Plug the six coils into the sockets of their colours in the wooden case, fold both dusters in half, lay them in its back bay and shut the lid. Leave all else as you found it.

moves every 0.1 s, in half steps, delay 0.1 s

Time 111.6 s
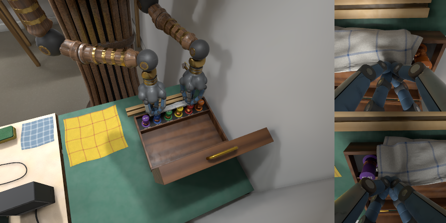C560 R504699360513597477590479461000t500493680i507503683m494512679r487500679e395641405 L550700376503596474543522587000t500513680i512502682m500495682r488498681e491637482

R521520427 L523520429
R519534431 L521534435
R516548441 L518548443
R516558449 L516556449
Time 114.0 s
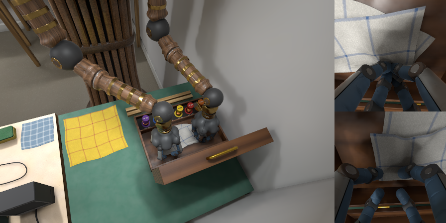C560 R521715317515596478590477462043t500468679i532500679m500531679r469500679e417633381 L565722335504596474543522588000t500513680i511502682m500495682r488498681e503641439

R509468530509494482500
R513484525509494482500m500499500
R511492520507496484500
R507494512504498488500
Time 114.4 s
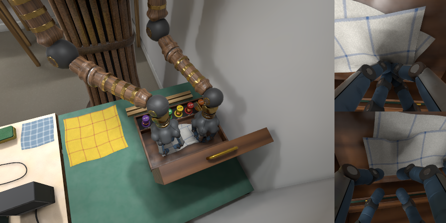C560 R523709323527595484588469464040t500470679i530500679m500530679r470500679e412635385 L565722335504596474543522587000t500513680i511502682m500495682r488498681e503641439

R502496508
hold
hold
hold
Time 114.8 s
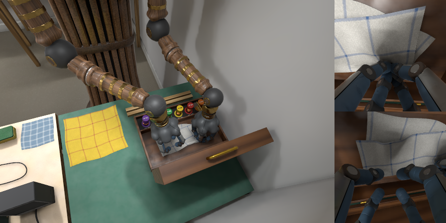C560 R524709325530594486587467464040t500470679i530500679m500530679r470500679e412636385 L565722335504596474543522587000t500513680i511502682m500495682r488498681e503641439

hold
hold
R494498502
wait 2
R498498500
hold
Rt500497500i503500500m500503500r498500500
R498504502t500491500i508500500m500509500r492500500
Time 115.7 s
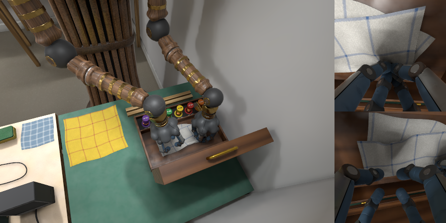C560 R524709325530594486587467464040t500470679i530500679m500530679r470500679e411636386 L565722335504596474543522587000t500513680i511502682m500495682r488498681e503641439

R498508504500500498500t500486500i514500500m500514500r487500500
R500510504t500484500i517500500m500517500r483500500
R498510504t500483500i518500500m500518500r481500500
R498510504502498500500t500483500i519500500m500519500r481500500
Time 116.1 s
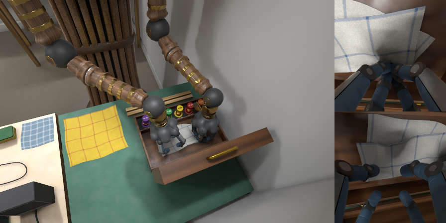C560 R524711325531594486587466464066t500457679i542500679m500542679r458500679e411636386 L565722335504596474543522587000t500513680i511502682m500495682r488498681e503641439

R498510504t500482500i519500500m500519500r481500500
R500508502t500482500i519500500m500519500r481500500
R498510504t500485500i516500500m500516500r484500500
R498510502
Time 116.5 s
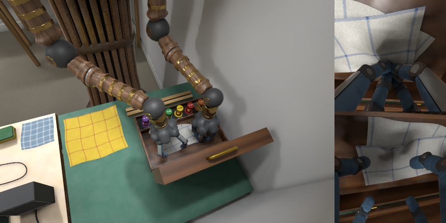C560 R524713326531594487587467464111t500434679i564500679m500564679r436500679e411636385 L565722335504596474543522587000t500513680i511502682m500495682r488498681e503641439

R498508502
R498506502
R498508502
R498510502
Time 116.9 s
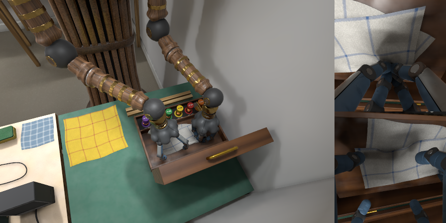C560 R524715326531594487587467464129t500425679i574500679m500574679r426500679e412636385 L565722335504596474543522587000t500513680i511502682m500495682r488498681e503641439

R498508502
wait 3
R498500500
R498502500
hold
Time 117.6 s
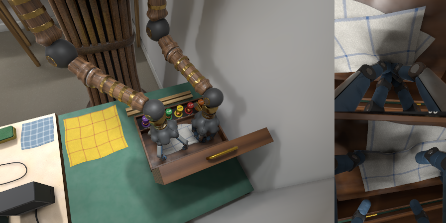C560 R524717326531594487587467464129t500426679i574500679m500575679r426500679e412636385 L565722335504596474543522587000t500513680i511502682m500495682r487498681e503641439

hold
R498502512502500498500t500499500
R495502522504500500500
R495504528506500500500t500498500
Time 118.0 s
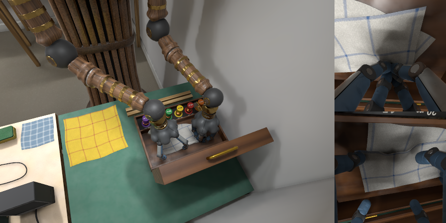C560 R524717327531595488587467463128t500427679i574500679m500575679r426500679e412636385 L565722335504596474543522588000t500513680i511502682m500495682r487498681e503641439

R497504526506500500500
R499504526506500502500
R499502524508500502500t500497500
R499498520
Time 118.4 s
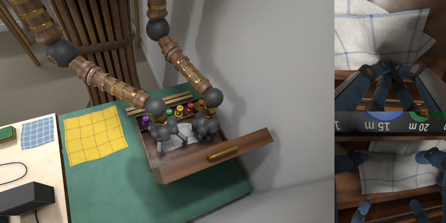C560 R524718333528596494588472462129t500426679i574500679m500575679r426500679e412636386 L565722335504596474543522588000t500513680i511502682m500495682r487498681e503641439

R497494514504502500500t500497500
R498488508t500499500
R500480500t500501500
R502470492
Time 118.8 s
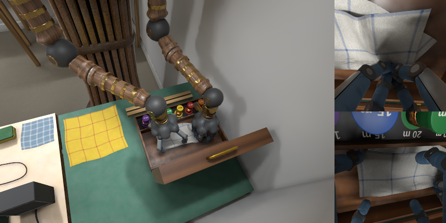C560 R523716335528596495588472461131t500424679i574500679m500575679r426500679e412636387 L565722335504596474543522588000t500513680i511502682m500495682r487498681e503641439

R505462486498500498500
R507456482
R507456482498500498500
R504470488
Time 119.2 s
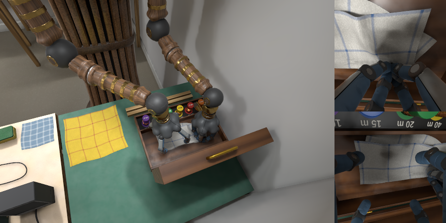C560 R525708332529596494587471461130t500425679i574500679m500575679r426500679e412636386 L565722335504596474543522588000t500513680i511503682m500495682r487498681e503641439

R500490496498500500500
hold
hold
R486478507500500502500t500503500i497500500m500497500r503500500 Li449497453m500556450r552502452
